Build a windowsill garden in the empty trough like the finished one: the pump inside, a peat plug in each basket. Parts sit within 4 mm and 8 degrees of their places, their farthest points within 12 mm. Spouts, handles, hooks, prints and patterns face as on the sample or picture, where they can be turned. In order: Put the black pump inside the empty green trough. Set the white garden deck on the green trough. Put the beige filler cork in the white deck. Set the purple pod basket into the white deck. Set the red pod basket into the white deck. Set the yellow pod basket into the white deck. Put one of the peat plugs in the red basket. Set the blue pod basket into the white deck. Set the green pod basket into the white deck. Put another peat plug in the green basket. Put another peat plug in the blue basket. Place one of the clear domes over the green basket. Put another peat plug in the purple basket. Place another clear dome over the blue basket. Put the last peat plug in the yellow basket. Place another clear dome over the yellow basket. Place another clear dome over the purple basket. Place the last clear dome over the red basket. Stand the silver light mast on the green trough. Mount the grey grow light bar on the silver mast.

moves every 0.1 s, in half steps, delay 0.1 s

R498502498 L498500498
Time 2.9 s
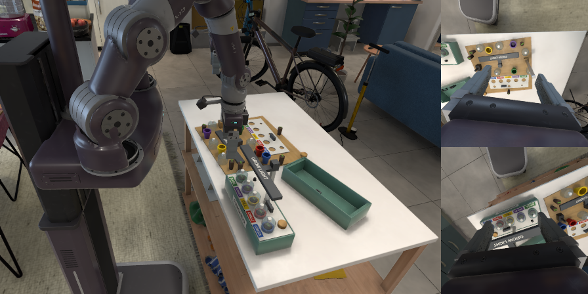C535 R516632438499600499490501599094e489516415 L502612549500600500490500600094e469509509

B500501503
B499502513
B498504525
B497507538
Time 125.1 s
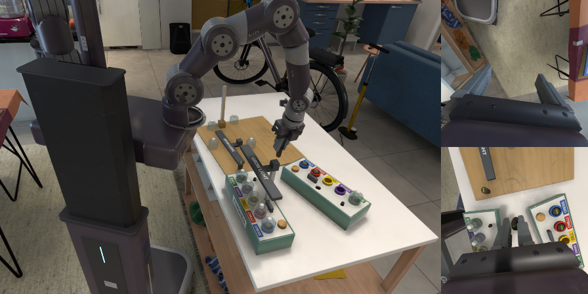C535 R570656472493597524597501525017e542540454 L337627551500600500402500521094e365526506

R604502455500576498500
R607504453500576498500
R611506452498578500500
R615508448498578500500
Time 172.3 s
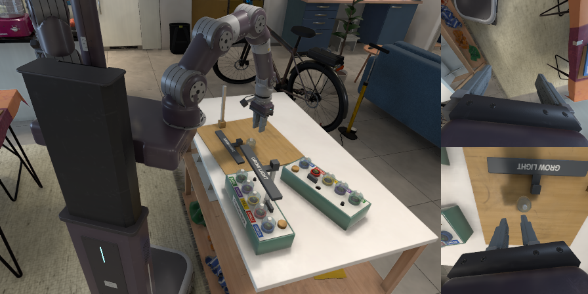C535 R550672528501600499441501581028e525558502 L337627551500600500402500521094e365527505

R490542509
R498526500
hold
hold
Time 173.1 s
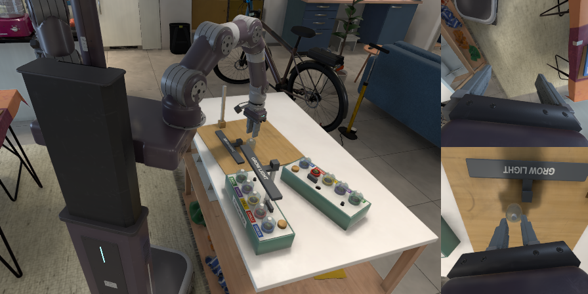C535 R547682531500600499441501581028e526565504 L337627551500600500402500521094e365527505

R500530498
R500524498502502500500
R500518498
R500510498500500500500
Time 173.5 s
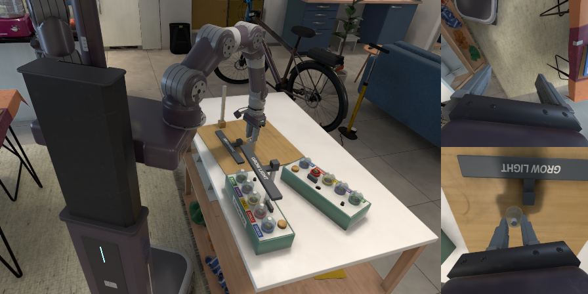C535 R547687531499600500442500582028e527569505 L337627551500600500402500521094e365527505

R500504498
hold
hold
R500500498500500500483
hold
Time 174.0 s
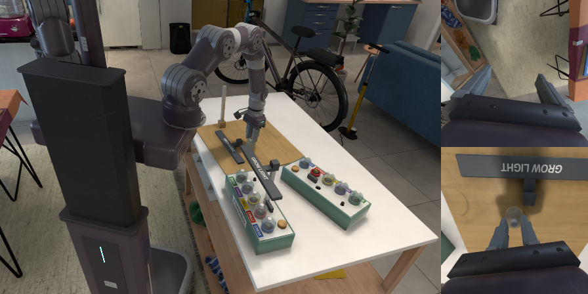C535 R547687531499600499442500581028e527569505 L337627551500600500402500521094e365527505

hold
R500502498502500500497
hold
R500502498500500500500
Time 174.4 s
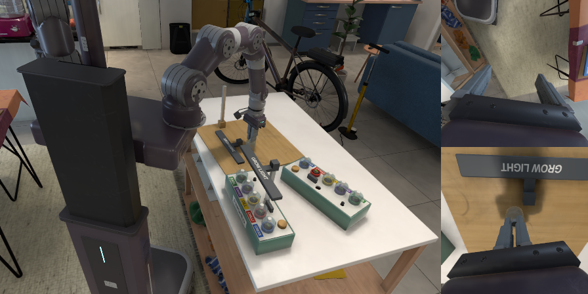C535 R547687531499600500442500581012e527569505 L337627551500600500402500521094e365527505

R500494498
R498478500
R502452496
R508422490
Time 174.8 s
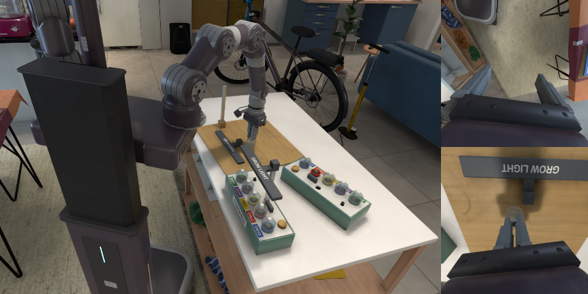C535 R548681531500600500442500581012e526564504 L337627551500600500402500521094e365527505

R519404475
R536402458
R555416441
R570434427
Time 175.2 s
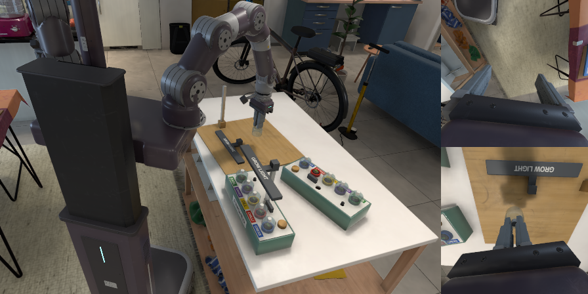C535 R555661523500600500442500581012e527549494 L336627551500600500402500521094e365527505

R578456420
R583472412
R585486408
R587494406
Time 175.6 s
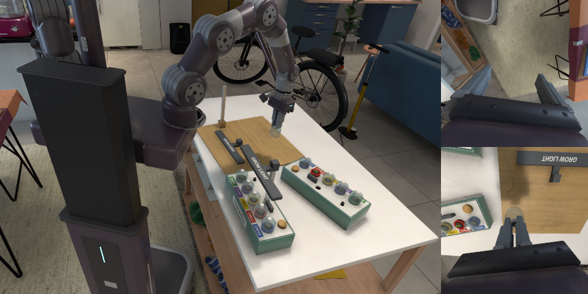C535 R572654506499600500442499581012e534545481 L337627551500600500402500521094e365527505

R589502406
R589506406498498498500
R587512406
R585516408
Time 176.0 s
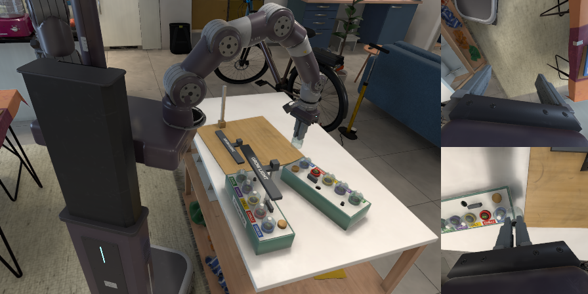C535 R590655487499600500441499581012e544550470 L337627551500600500402500521094e365527505

R576526416
R561538433
R540546454
R519542479
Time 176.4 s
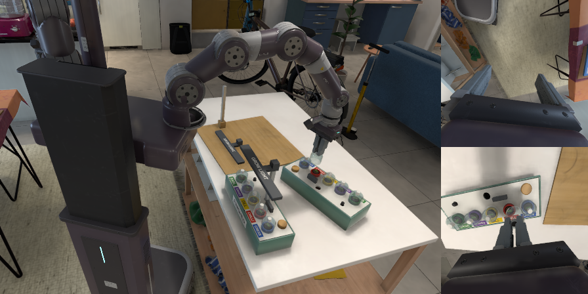C535 R603662473499600500441499581012e552560462 L337627551500600500402500521094e365528505

R504532492
hold
hold
hold
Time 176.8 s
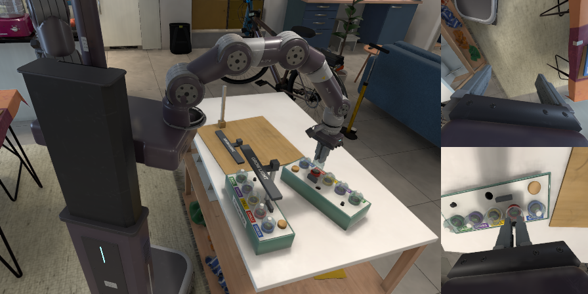C535 R604666472499600500441500581012e553563462 L337627551500600500402500521094e365527505

R500502500
hold
hold
R498512498
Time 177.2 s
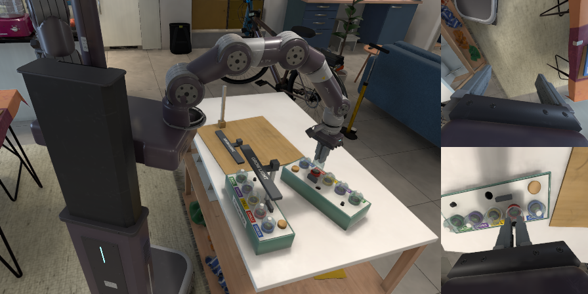C535 R604666472499600500441500581012e553563462 L337627551500600500402500521094e365527505

R498522498
R500526498
R500526498
R498522498
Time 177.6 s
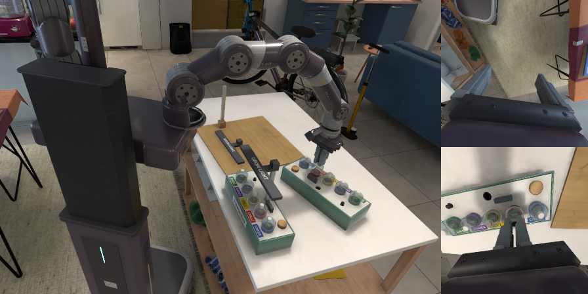C535 R604671472499600500441500581012e555567462 L337627551500600500402500521094e365527505

R498516498
hold
hold
hold
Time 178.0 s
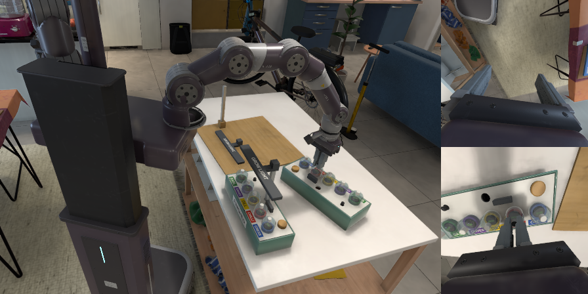C535 R604673472499600500441500581012e555569462 L337627551500600500402500521094e365527505

R500502500500500500521
hold
hold
R498500498
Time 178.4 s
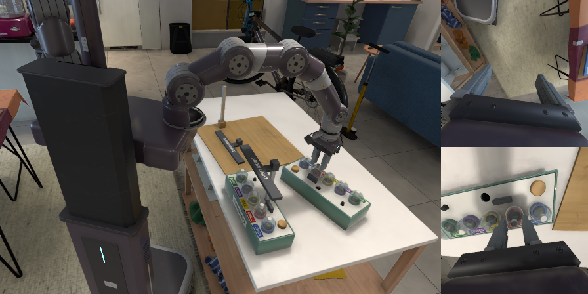C535 R604673472499600500441500581033e555569462 L337627551500600500402500521094e365527505

R498492498
R498476498
R496448500
R494414504502502498500
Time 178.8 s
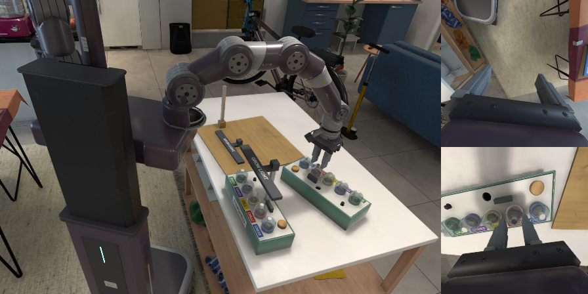C535 R604667472499600500441500581033e554564462 L337627551500600500402500521094e365527505

R485392513
R475386525502502498500
R462392540502502498500
R447402555502504498500
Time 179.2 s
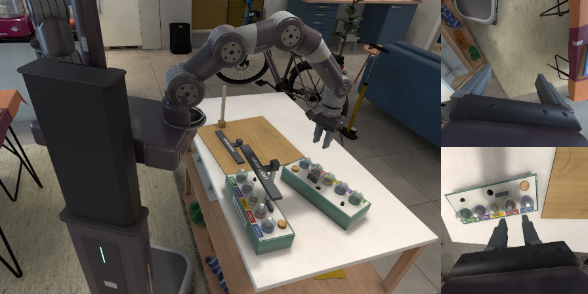C535 R600644477502600501442500582033e545546463 L337627551500600500402500521094e365527505

R434420571502504498500
R424442582502504498500
R417464588502502498500
R413480594504502498500
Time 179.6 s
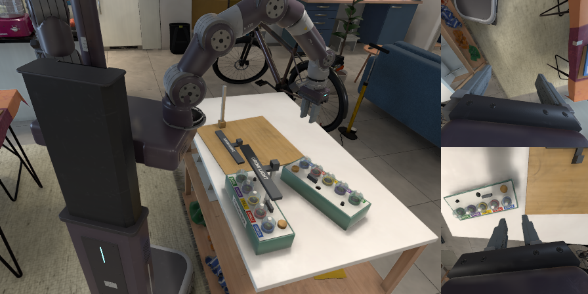C535 R585631494505600502445501583033e531533470 L337627551500600500402500521094e365527505

R415492594504504498500
R413498594504504498500
R413500596504504498500
R413502596504504496500
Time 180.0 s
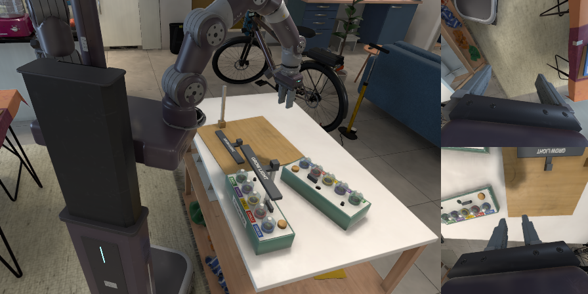C535 R567629514508600504447501585033e520529478 L337627551500600500402500521094e365527505

R411502596504504496500
R413502594504504498500
R413502594504504498500
R413502594
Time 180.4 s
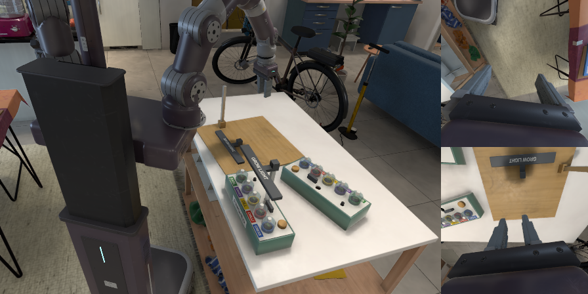C535 R547629537512599505450501587033e510530488 L337627551500600500402500521094e365527505

R413502594504502498500
R413504596504504498500
R413506594504504498500
R413506596504502498500
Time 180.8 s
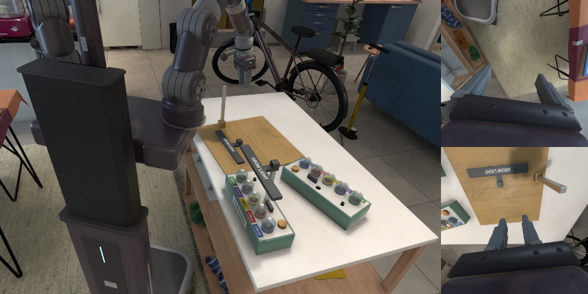C535 R531630555514599506452501588033e501534498 L337627551500600500402500521094e365527505

R419512588502502498500
R430518575502502498500
R451524552
R477530527
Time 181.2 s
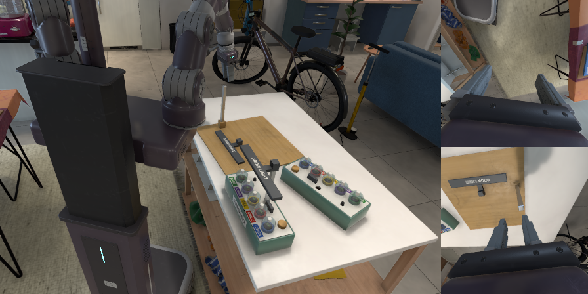C535 R516633571516598506453502588033e494541508 L336627551500600500402500521094e365527505

R494528508
R500516498
hold
hold
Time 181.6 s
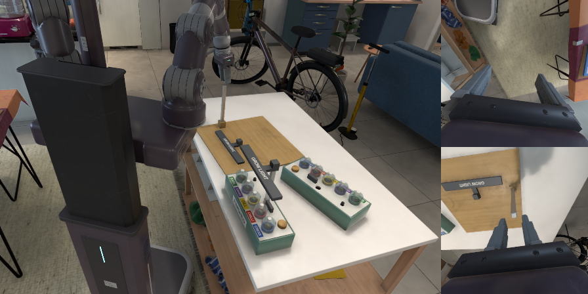C535 R515636572516599507453501588033e494543510 L336627551500600500402500521094e365527505

hold
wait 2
R502502496
hold
hold
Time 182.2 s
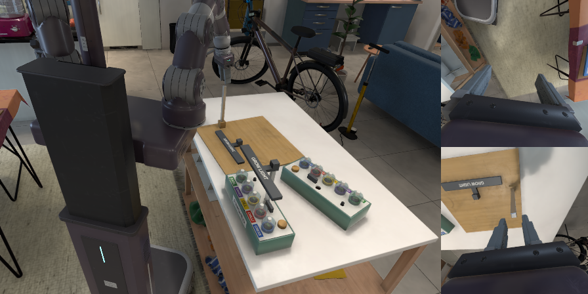C535 R515636572516599507453501588033e494543510 L336627551500600500402500521094e365527505

hold
R502514496
R502530496
R502542498
